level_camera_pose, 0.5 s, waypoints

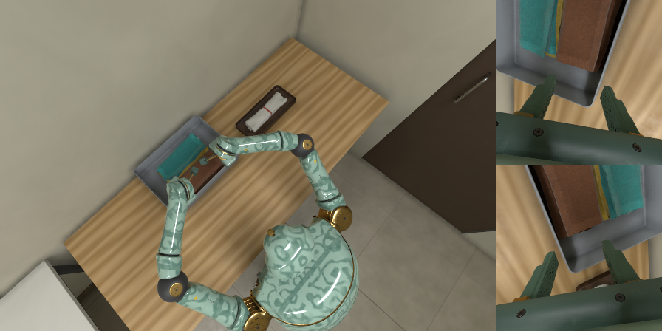R -147 983 389, -26 94 23, -65 -34 68, 60. L -290 980 238, -24 94 24, 69 34 -64, 60. Base. Camera 1180, -2 94 33, 100 2 0
R463746347474594523435466568060 L428745309476594524569534436060 B500500500

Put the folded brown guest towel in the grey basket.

R466745345476594523428467561071 L429744306477595523562533428069
